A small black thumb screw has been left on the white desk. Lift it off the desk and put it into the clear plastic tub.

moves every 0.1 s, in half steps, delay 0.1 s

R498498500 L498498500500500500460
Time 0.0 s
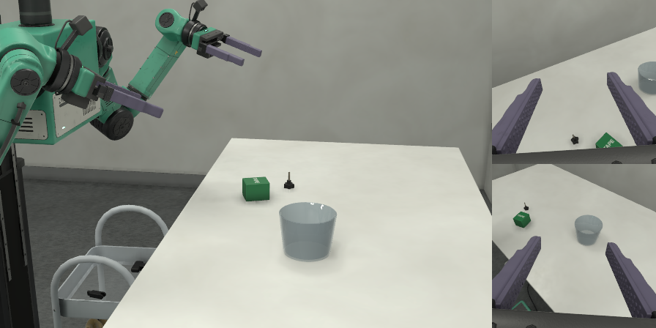C518 R457564530575544550552507415080e378601498 L504564653585529455451509413080e412605670

L504516500502496506500
L516542502502490516500
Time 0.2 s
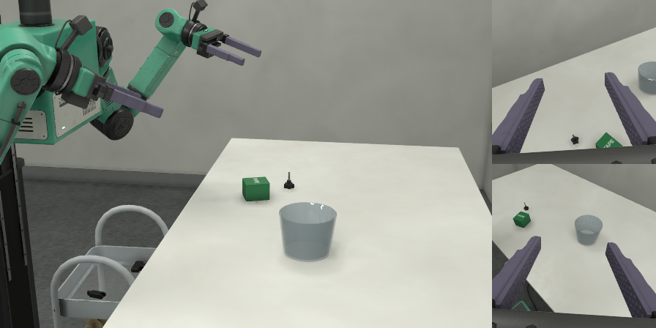C518 R457564530575544550552507415080e378601498 L504564653585529455451509413075e412605670

R498500500 L526564502504486524500
L530578504506484528500
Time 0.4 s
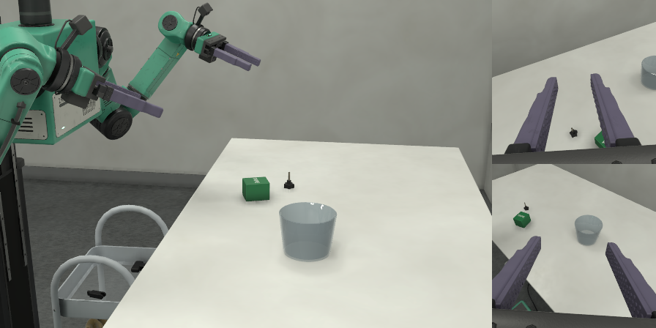C518 R457564530574544550552507415080e378601498 L506570653584536460455507411040e412604670

L530586504506482530500
L530588504506480532500
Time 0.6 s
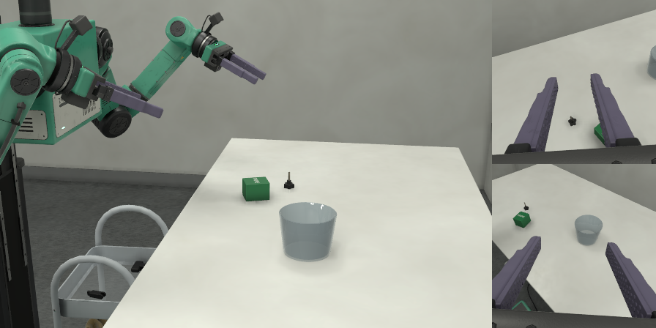C518 R457564530574544550552507415080e378601498 L510579653582546466459504409040e411603672

L528588504506480532500e518488514
L526586504506482532500e526488510
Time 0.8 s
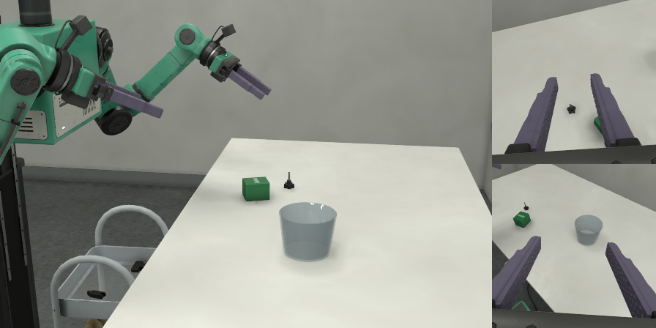C518 R457564530575544550552507415080e378601498 L513589654578556473466501406040e412602673

L524586504506482532500e530486510
L524586504506480532500e536486508
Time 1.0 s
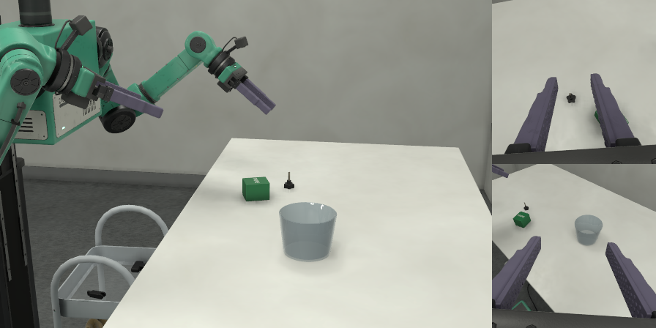C518 R457564530575544550552507415080e378601498 L516598654572566479472499404040e414601674

L522588504506480532500e540488505
L520586502506482532500e544490499
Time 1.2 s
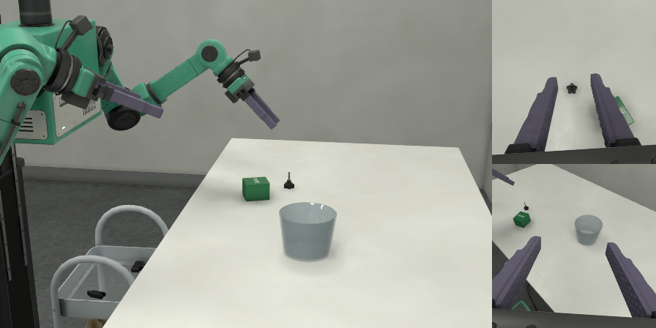C518 R457564530575544550552507415080e378601498 L519606655567573484478498402040e418600675

L518586502506482532500e548494491
L516584502506482530500e548496483
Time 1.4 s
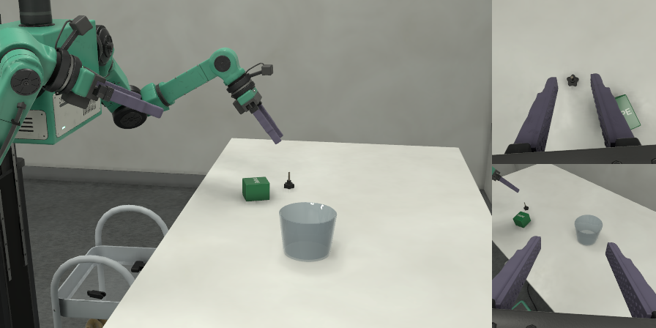C518 R457564530575544550552507415080e378601498 L522618655556583491487498401040e423598675

L512572502506486524500e538500481
L510554502504490514500
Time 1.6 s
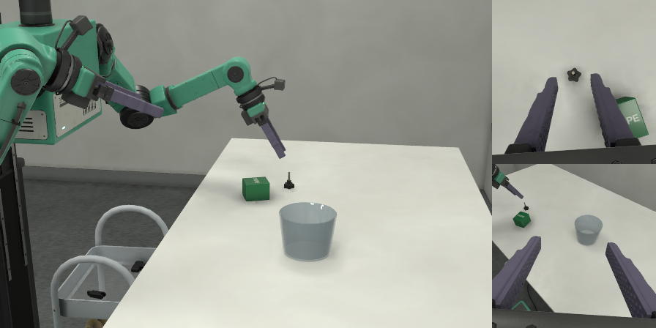C518 R457564530575544550552507415080e378601498 L524627655547588496493499400040e428598673

L506534500500494506500
L500512500500498502500
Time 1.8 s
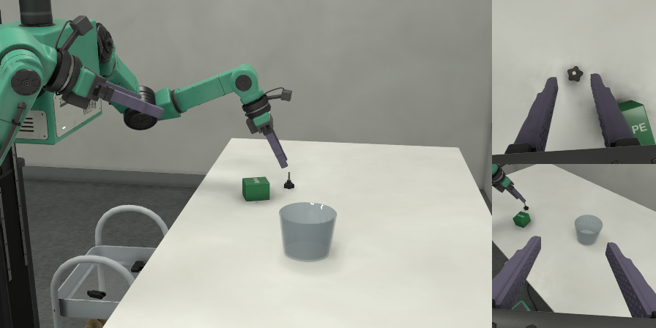C518 R457564530574544550552507415080e378601498 L525633655542591499497500400040e431598672

L498500500
hold
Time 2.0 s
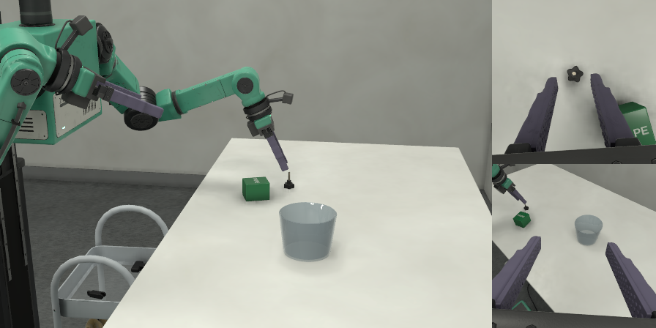C518 R457564530574544550552507415080e378601498 L525634655542591499497500400040e431599671

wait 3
L498496500
hold
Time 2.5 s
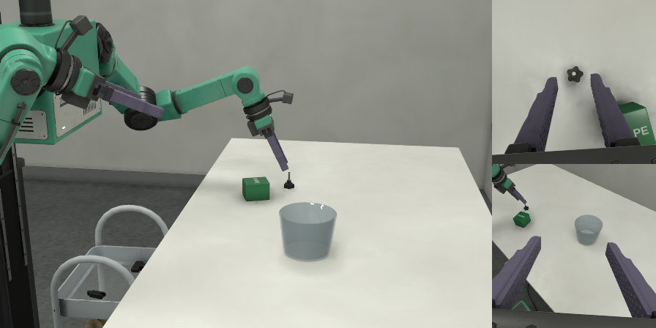C518 R457564530574544550552507415080e378601498 L525634655542591499497500400040e431598671

hold
L498500500
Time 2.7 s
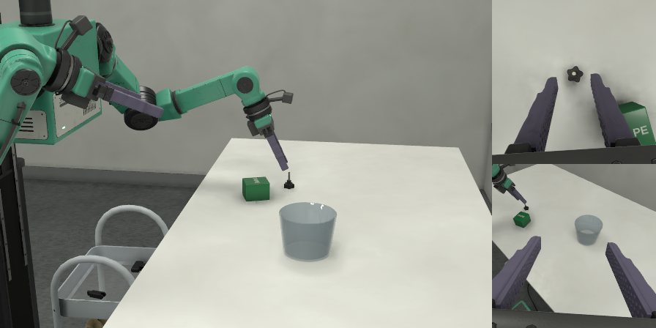C518 R457564530574544550552507415080e378601498 L525634655542591499497500400040e431598671

L506516500
L512530500500502500500
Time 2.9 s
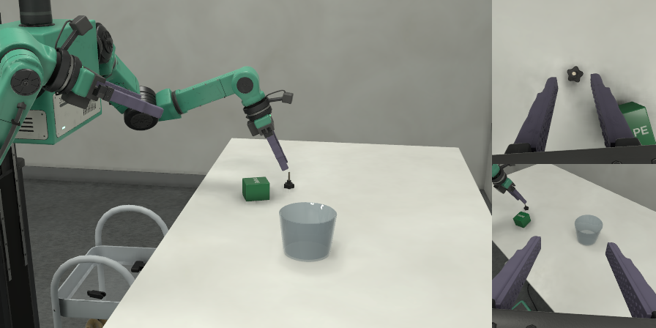C518 R457564530574544550552507415080e378601498 L525634655542591499497500400040e431598671

L514532500
L510526500
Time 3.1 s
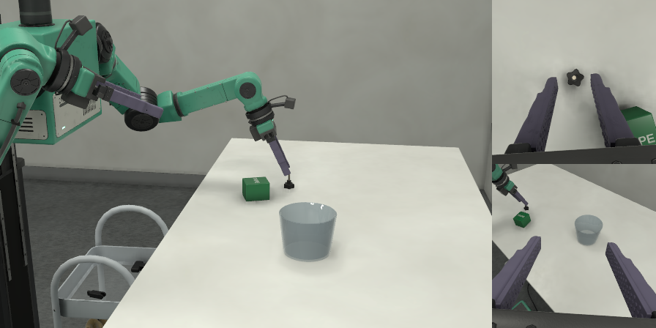C518 R457564530574544550552507415080e378601498 L527638655542591499496500400040e432599670

L504512500500500498500
L500502500
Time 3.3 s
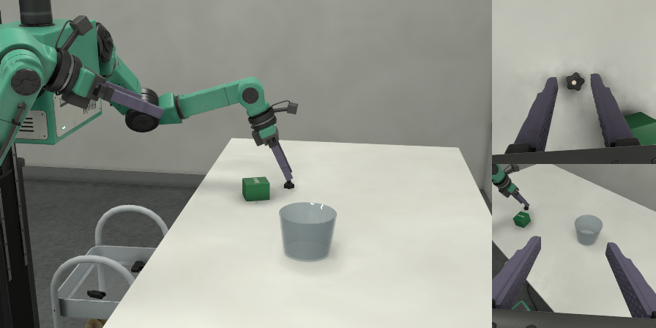C518 R457564530574544550552507415080e378601498 L528640655542591498496500400040e433599669

hold
L498498500500500500460
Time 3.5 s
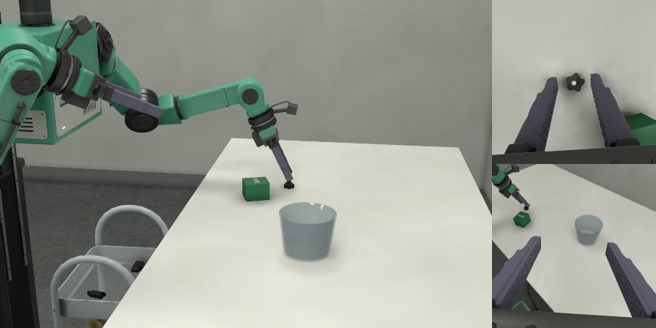C518 R457564530574544550552507415080e378601498 L528641655542591498496500400040e432599669

hold
hold
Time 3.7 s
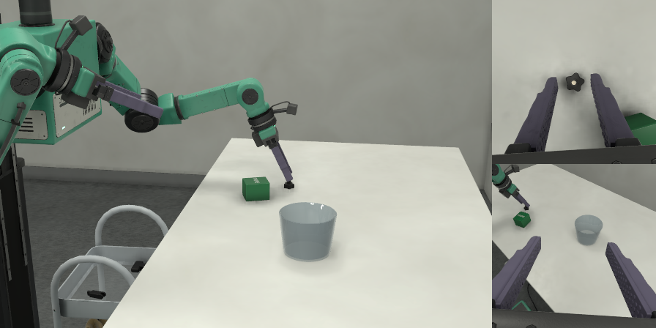C518 R457564530574544550552507415080e378601498 L528641655542591498496500400038e432599669

hold
hold
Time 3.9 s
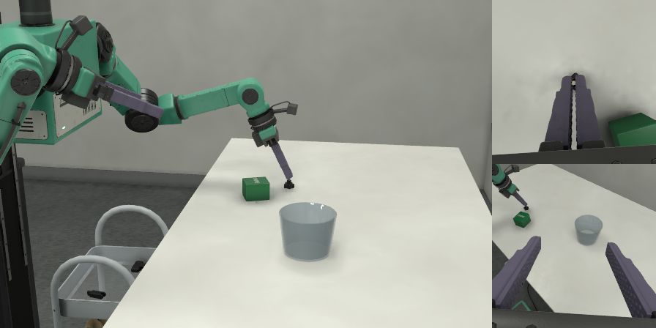C518 R457564530574544550552507415080e378601498 L528641655542591498496500400004e432599669

hold
L500496500
L500482500
L498464496
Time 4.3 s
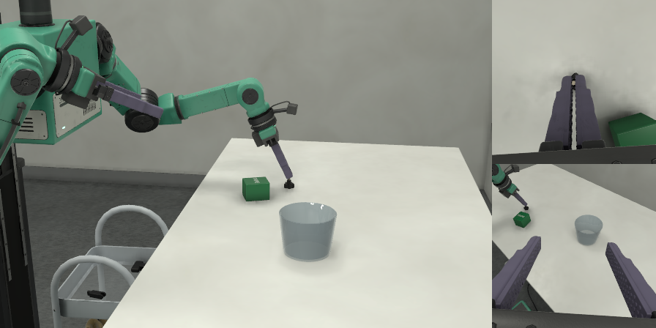C518 R457564530574544550552507415080e378601498 L528641655542591498496500400004e432599669

L498446488
L498438480
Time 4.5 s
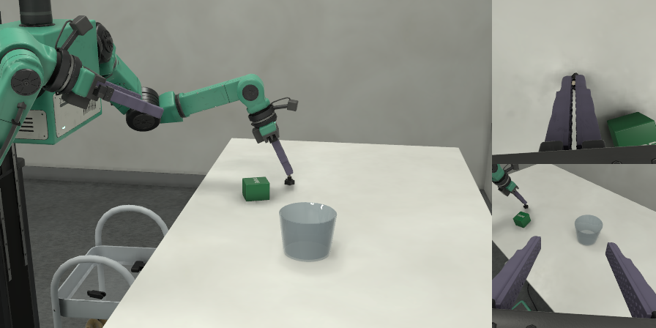C518 R457564530574544550552507415080e378601498 L528637655542591499496500400004e433598670

L498446476e520494492
L498460478
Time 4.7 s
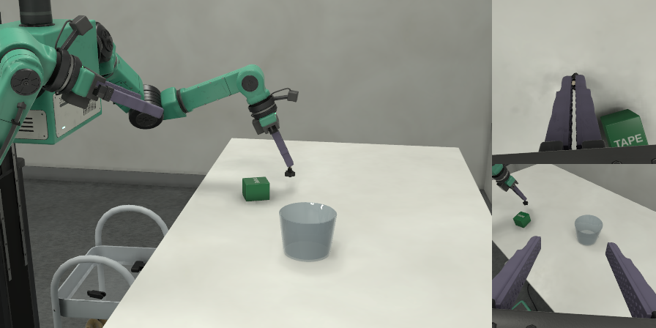C518 R457564530574544550552507415080e378601498 L528630653543590499496500400004e435597670

L498478486
hold
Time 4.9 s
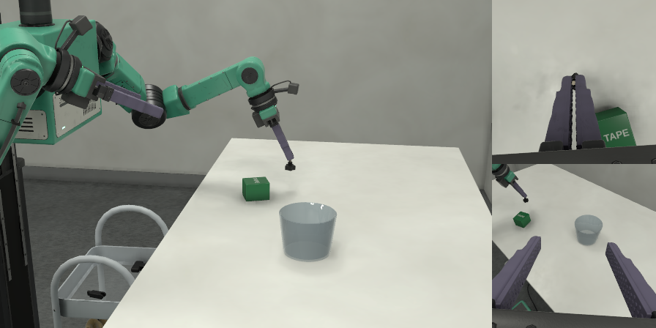C518 R457564530574544550552507415080e378601498 L528627651542591498496500400004e437597669

hold
hold
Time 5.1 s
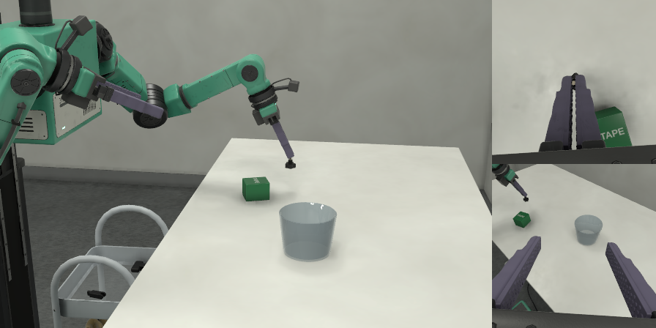C518 R457564530574544550552507415080e378601498 L528625650542591499496500400004e437597669

L500486478500504500500e510488506
L501472452500508500500e520484504
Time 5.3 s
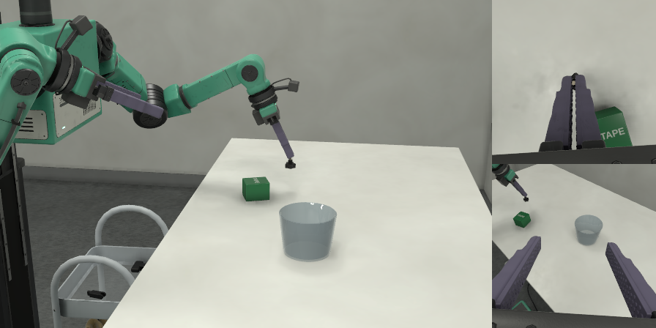C518 R457564530574544550552507415080e378601498 L528625649542591498496500400004e437597669

L501462430498510498500e530486490
L501458414498514498500e536482484
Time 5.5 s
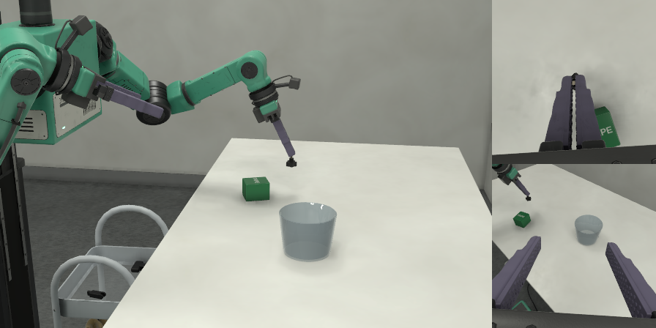C518 R457564530574544550552507415080e378601498 L528622643542591497492500400004e440595670

L501458404498516500500e544474483
L501462400498516500500e546476475
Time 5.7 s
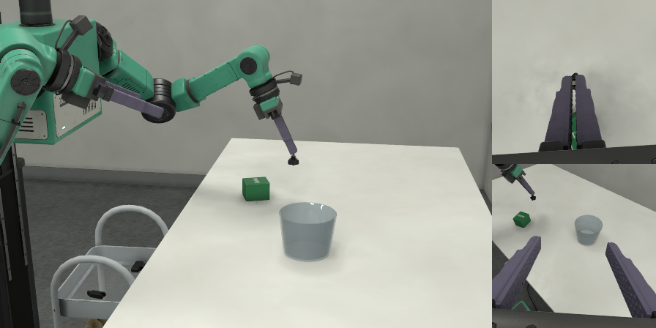C518 R457564530575544550552507415080e378601498 L529617633543590495487500401004e443593668

L501468398498516498500e546478469
L499474396498516498500e544480463
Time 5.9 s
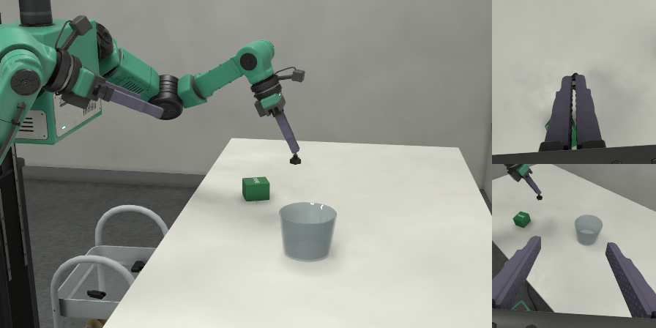C518 R457564530574544550552507415080e378601498 L529613622542590492481500402004e448590665

L499480394498516500500e541484451
L501484392498516500500e541480449
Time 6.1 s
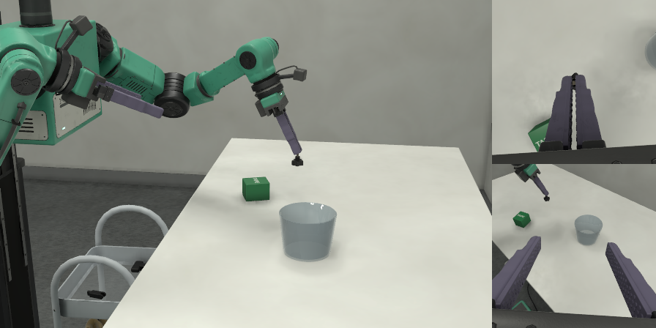C518 R457564530575544550552507415080e378601498 L529611611542590489476500403004e453588662

L501490394498516498500e535482446
L501494394498516498500
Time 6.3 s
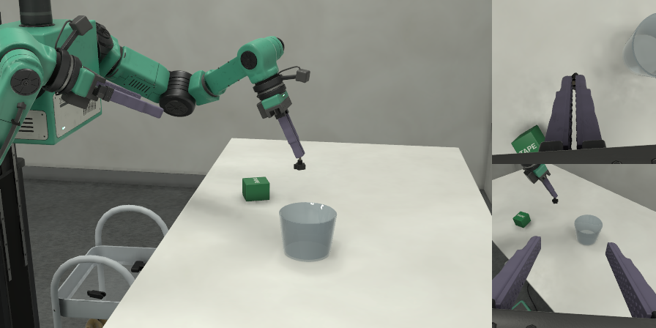C518 R457565530575544550552507415080e378601498 L530610599541590487470500405004e458586656

L501500394498516498500
L501506394500516498500
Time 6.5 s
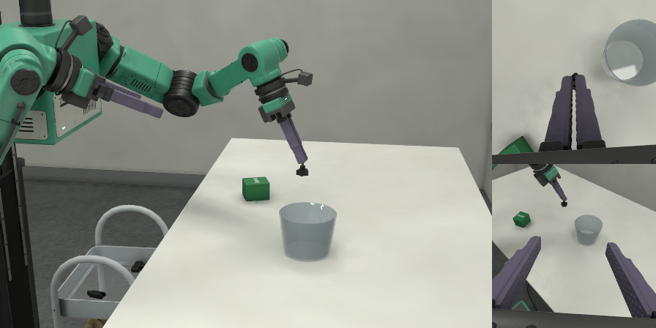C518 R457564530575544550552507415080e378601498 L530609590541590485466499406004e461584649

L501520398498516498500e519482438
L501534404498516498500
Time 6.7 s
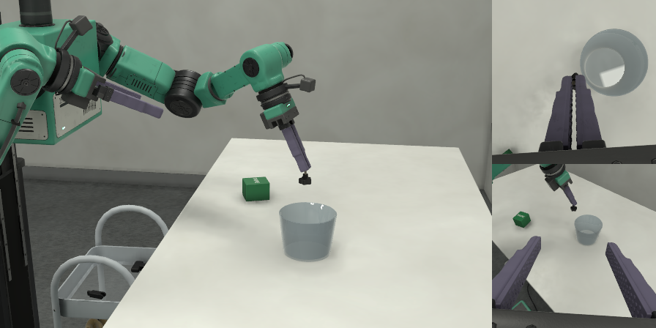C518 R457564530575544550552507415080e378601498 L530610579540590483460500408004e464583641

L503554422498514498500
L505572442498514498500
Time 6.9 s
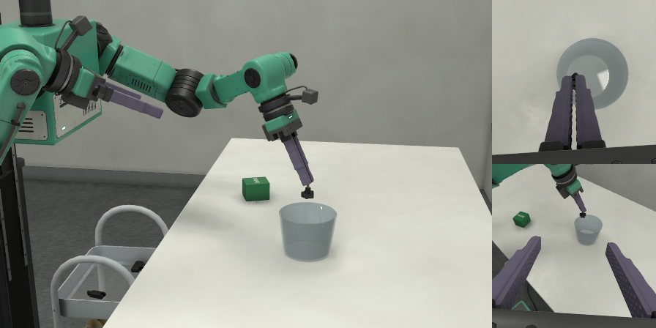C518 R457564530575544550552507415080e378601498 L531615565539590480453500411004e465581635

L504580468498510498500
L504578488498506498500e492514492
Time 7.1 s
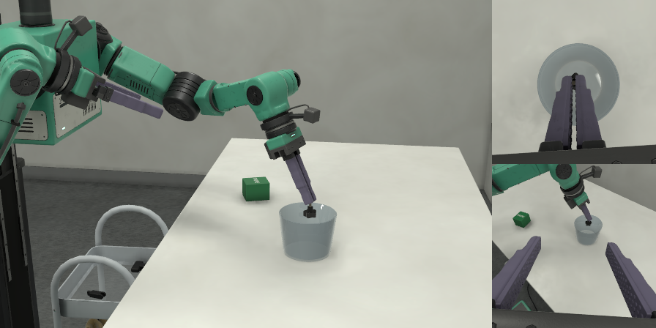C518 R457564530575544550552507415080e378601498 L531624560538590478449500414004e464582630

L504566500e494510500
L504552504
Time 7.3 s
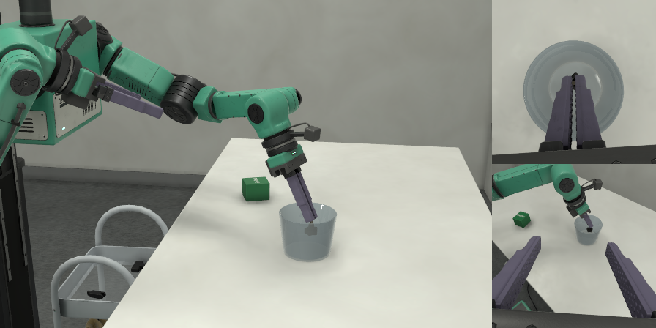C518 R457564530575544550552507415080e378601498 L532632558538589477448500415004e463583629

L500538502
L500526500
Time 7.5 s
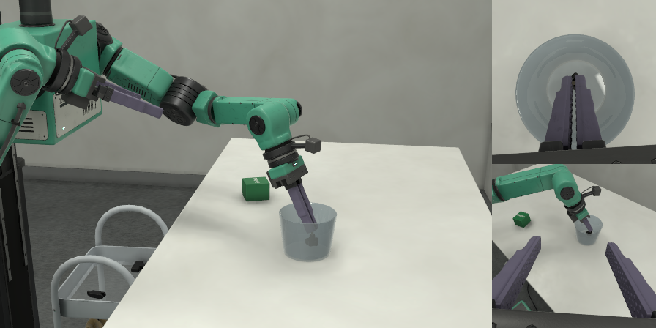C518 R457564530574544550552507415080e378601498 L532636559538589477448500415004e463584629

L498512502
hold
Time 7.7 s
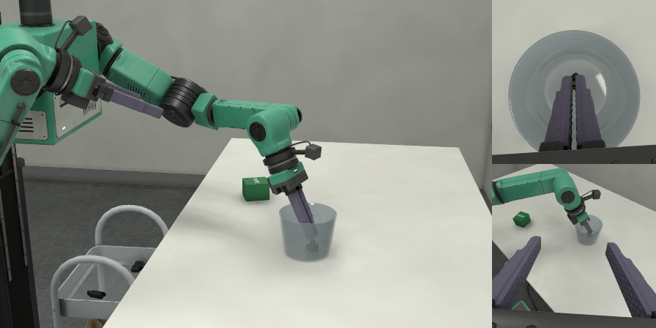C518 R457564530574544550552507415080e378601498 L533639558538589477448500415004e462585628

hold
hold
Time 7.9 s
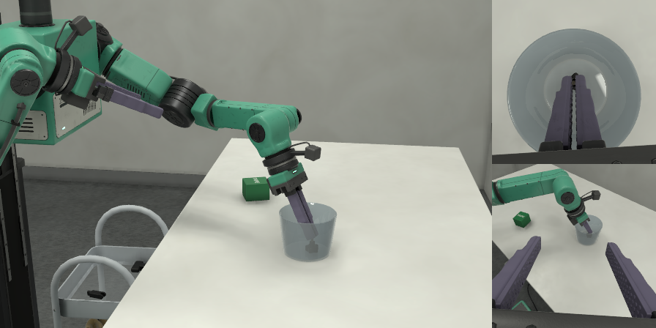C518 R457564530574544550552507415080e378601498 L532640559538589476448500415004e462585628

hold
hold
L500498502500500500522
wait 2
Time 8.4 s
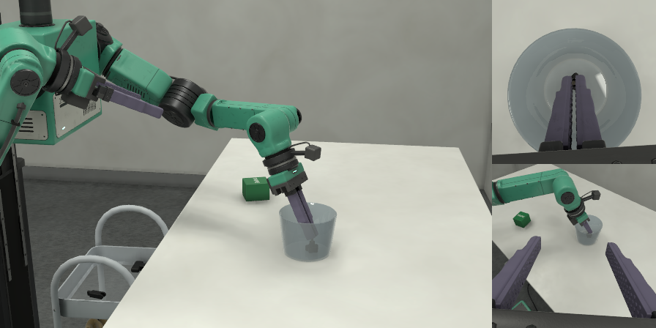C518 R457564530574544550552507415080e378601498 L533640559538589477448500415004e462585628

hold
L496488502
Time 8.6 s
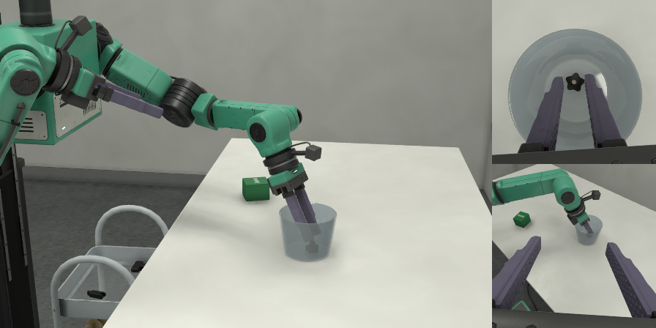C518 R457564530574544550552507415080e378601498 L533640559538589477448500415026e462585628

L494466504
L490442508
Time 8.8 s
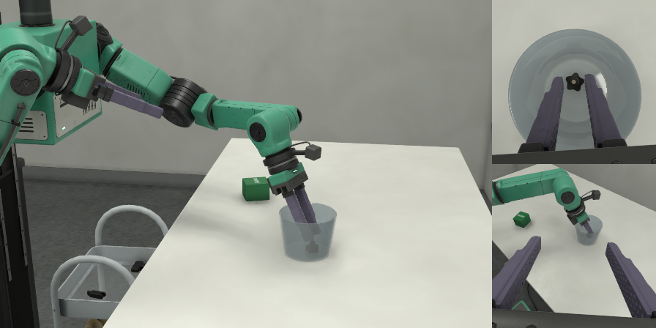C518 R457564530574544550552507415080e378601498 L533639559538589477448500415026e462585628

L484420512
L480408514
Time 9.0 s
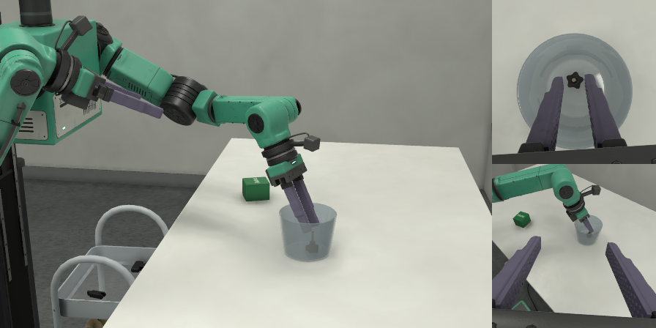C518 R457564530574544550552507415080e378601498 L532635559538589477448500415026e463584630

L476406516
L476416516500500502540
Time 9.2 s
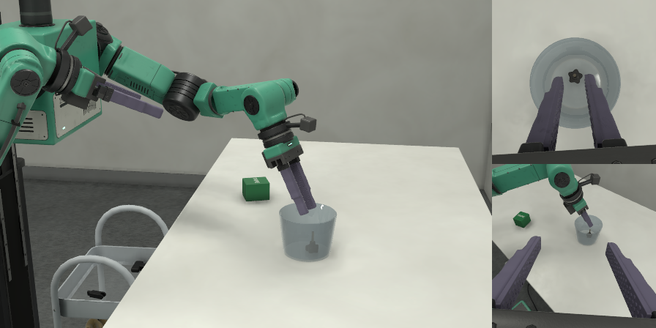C518 R457564530574544550553507415080e378601498 L529623560539589476448500415026e464582633

L478432514500500502540
L484454512500500500540
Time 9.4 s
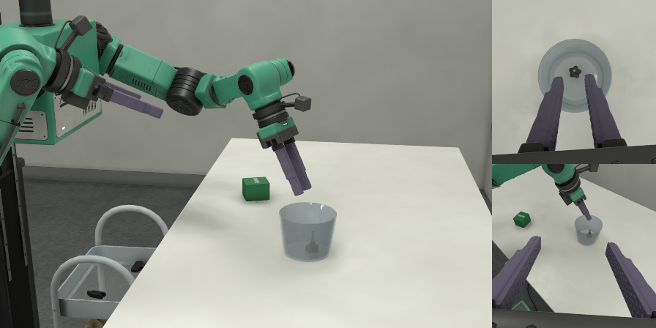C518 R457564530574544550553507415080e378601498 L527614562538589476448500415035e466579635

L492478506500500500516
hold
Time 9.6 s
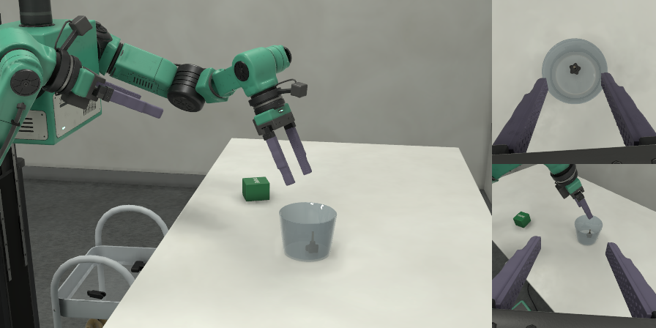C518 R457564530574544550553507415080e378601498 L525610563538589476448500415066e466578636

hold
hold
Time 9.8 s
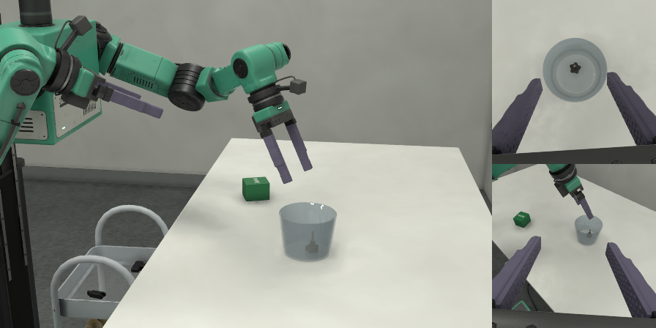C518 R457564530574544550552507415080e378601498 L525608563538589476448500415080e466578636

hold
hold
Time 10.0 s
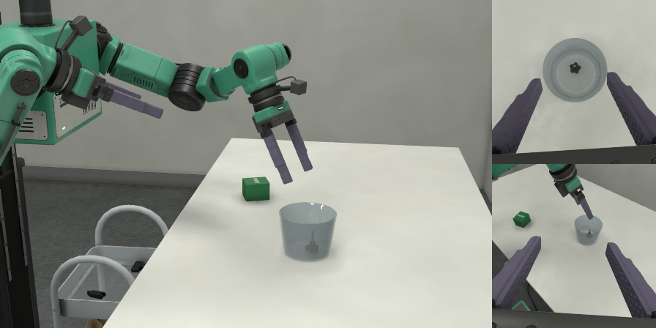C518 R457564530574544550552507415080e378601498 L525608563538589476448500415080e466578636

hold
hold
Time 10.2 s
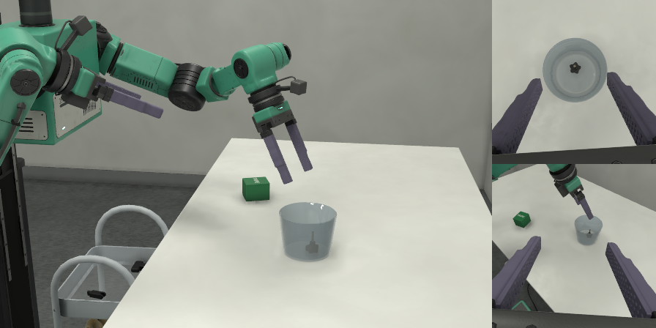C518 R457564530574544550552507415080e378601498 L525608563538589476448500415080e466578636

hold
hold
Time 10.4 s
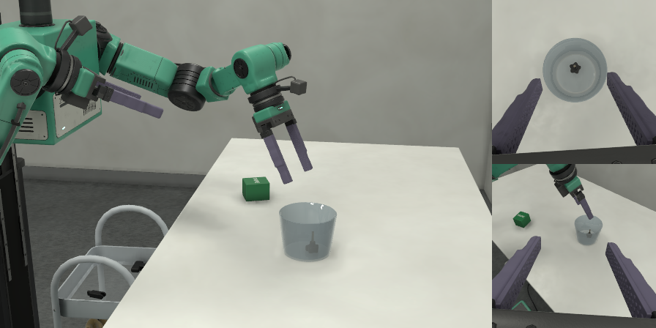C518 R457564530574544550552507415080e378601498 L525608563538589476448500415080e466578636

hold
hold
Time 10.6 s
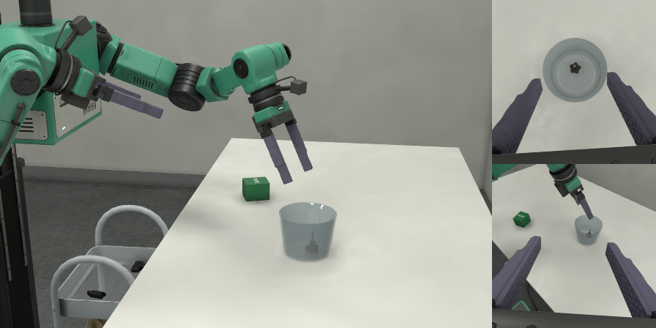C518 R457564530574544550552507415080e378601498 L525608563538589476448500415080e466578636

done
